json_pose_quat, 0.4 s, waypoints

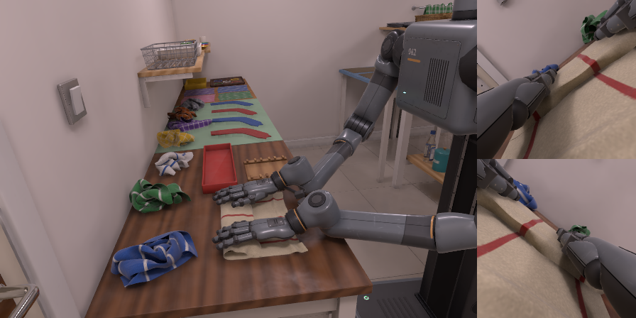R 615 -39 767, 44 2 -90, 90 3 44, 28, tips 57 104 74, 33 143 96, 6 153 101, -22 144 97. L 611 141 767, 45 1 -89, -89 -2 -45, 28, tips 58 -103 74, 33 -143 96, 6 -152 101, -22 -144 97. Base. Camera 632 783 1325, -1 -91 -41, -100 5 -8
{"right": {"position": [0.615, -0.039, 0.767], "rotation": [0.157, 0.677, 0.700, 0.165], "gripper": 0.028, "thumb": [0.057, 0.104, 0.074], "index": [0.033, 0.143, 0.096], "middle": [0.006, 0.153, 0.101], "ring": [-0.022, 0.144, 0.097]}, "left": {"position": [0.611, 0.141, 0.767], "rotation": [0.165, -0.697, 0.680, -0.160], "gripper": 0.028, "thumb": [0.058, -0.103, 0.074], "index": [0.033, -0.143, 0.096], "middle": [0.006, -0.152, 0.101], "ring": [-0.022, -0.144, 0.097]}, "base": [0.000, 0.000, 0.000]}

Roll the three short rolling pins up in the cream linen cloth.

{"right": {"position": [0.603, -0.041, 0.766], "rotation": [0.158, 0.677, 0.700, 0.163], "gripper": 0.029, "thumb": [0.059, 0.103, 0.074], "ring": [-0.022, 0.144, 0.098]}, "left": {"position": [0.599, 0.140, 0.766], "rotation": [0.165, -0.697, 0.680, -0.157], "thumb": [0.058, -0.104, 0.074], "index": [0.033, -0.142, 0.097], "middle": [0.006, -0.153, 0.101], "ring": [-0.022, -0.145, 0.097]}}
